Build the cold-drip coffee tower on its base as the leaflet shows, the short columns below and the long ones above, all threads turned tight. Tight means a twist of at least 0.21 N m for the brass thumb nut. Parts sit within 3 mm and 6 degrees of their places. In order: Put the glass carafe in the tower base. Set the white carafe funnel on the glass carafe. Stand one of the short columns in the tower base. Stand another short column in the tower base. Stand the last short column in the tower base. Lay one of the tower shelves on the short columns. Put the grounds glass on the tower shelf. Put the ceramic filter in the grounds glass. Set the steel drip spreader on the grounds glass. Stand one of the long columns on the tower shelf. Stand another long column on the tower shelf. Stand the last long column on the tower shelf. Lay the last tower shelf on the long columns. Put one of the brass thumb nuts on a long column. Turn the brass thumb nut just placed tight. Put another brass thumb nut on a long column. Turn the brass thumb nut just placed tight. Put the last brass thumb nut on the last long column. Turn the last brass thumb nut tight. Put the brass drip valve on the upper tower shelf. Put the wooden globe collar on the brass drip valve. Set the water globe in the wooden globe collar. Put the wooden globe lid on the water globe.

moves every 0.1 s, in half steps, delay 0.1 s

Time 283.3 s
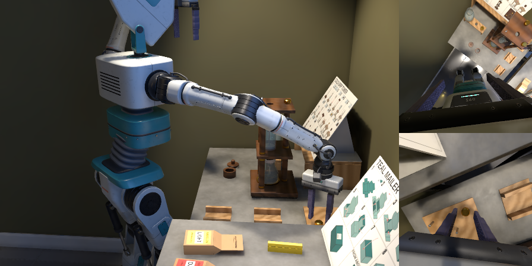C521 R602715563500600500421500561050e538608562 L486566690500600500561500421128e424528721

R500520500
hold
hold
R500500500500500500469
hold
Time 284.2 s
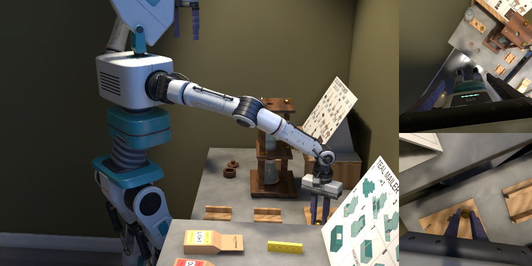C521 R602717563500600500421500561027e538610563 L486566690500600500561500421128e424528721

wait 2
R500470503
R501438507500498500500
R500410526500494500500
R501396543501490502500
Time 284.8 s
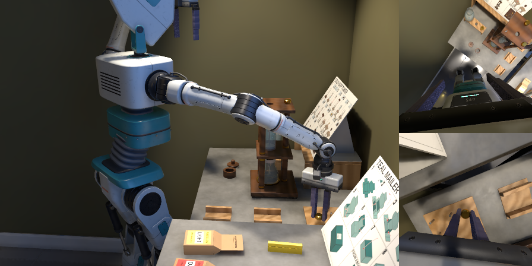C521 R602706566501600500419501559027e535604557 L486566690500600500561500421128e424528721

R500390551501480502500
R499388554500468503500e490470487 Le500502500
R500386558498462501500e497472500
R500386558498458501500
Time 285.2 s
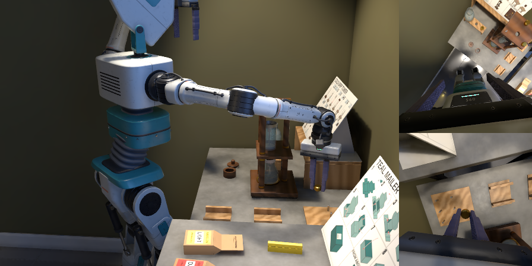C521 R602681578501600500409501541027e532598554 L486566690500600500561500421128e424529721

R501386556501456502500
R502386557501456502500
R500388558498458501500
R500388558498458501500
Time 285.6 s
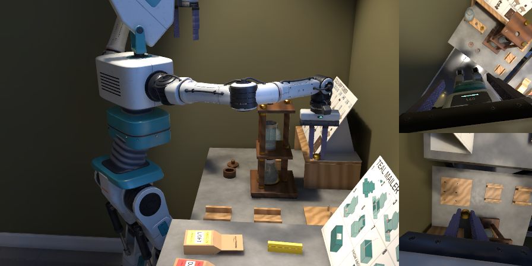C521 R602656590500600500400500509027e535593557 L486566690500600500561500421128e424529721

R499388560501458502500e521456540
R495390562501458502500e519452544
R488396568500458500500e517454545
R478408579500458500500e515458544
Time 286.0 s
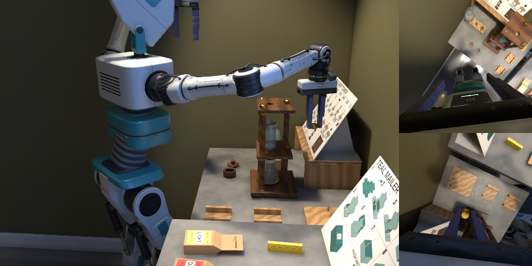C521 R601632603500600500403500477027e539583566 L486566690500600500561500421128e424529721

R465422588500458500500e511462543
R451438597500458500500e507466538
R441456600500458500500
R432474602500458500500
